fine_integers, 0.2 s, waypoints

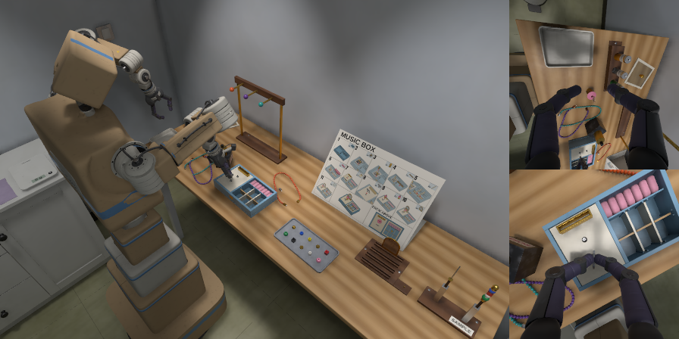R 410 -155 86, 29 -18 -94, -54 -84 0, 0, tips 0 -8 145, 0 6 146. L 416 302 191, 32 1 -95, 94 9 32, 40, tips 0 29 146, 0 -28 146. Base. Camera -205 -981 1069, 49 54 -69, 71 -70 -4
41017,-15519,8587,28795,-8539,5047,0,0,-761,14525,0,636,14622,41594,30158,19126,19423,21338,3365,3976,0,2872,14567,0,-2764,14610,0,0,0

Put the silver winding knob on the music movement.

41144,-15424,8165,28793,-8548,5161,0,0,426,13947,0,-1238,13640,41590,30171,19123,19424,21337,3367,3943,0,2795,14563,0,-2774,14604,-11,11,2
